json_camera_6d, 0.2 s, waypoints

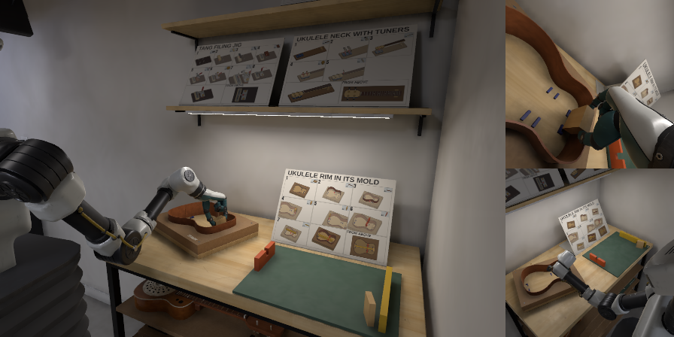R -130 195 1156, 26 96 14, 70 -28 65, 29, tips 15 16 124, 15 77 125, 6 45 63, -10 43 56, -22 42 51. Base. Camera 1414, 0 -98 -21
{"arm": {"position": [-0.130, 0.195, 1.156], "rotation": [-0.662, 0.072, 0.746, 0.703, -0.283, 0.652], "gripper": 0.029, "thumb": [0.015, 0.016, 0.124], "index": [0.015, 0.077, 0.125], "middle": [0.006, 0.045, 0.063], "ring": [-0.010, 0.043, 0.056], "little": [-0.022, 0.042, 0.051]}, "base": [0.000, 0.000, 0.000]}

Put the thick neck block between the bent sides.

{"arm": {"position": [-0.125, 0.200, 1.153], "rotation": [-0.662, 0.079, 0.745, 0.703, -0.278, 0.654], "gripper": 0.014, "thumb": [0.016, 0.025, 0.123], "index": [0.016, 0.069, 0.124], "middle": [0.006, 0.044, 0.063], "ring": [-0.011, 0.042, 0.056], "little": [-0.022, 0.042, 0.051]}, "base": [0.000, 0.000, 0.000]}
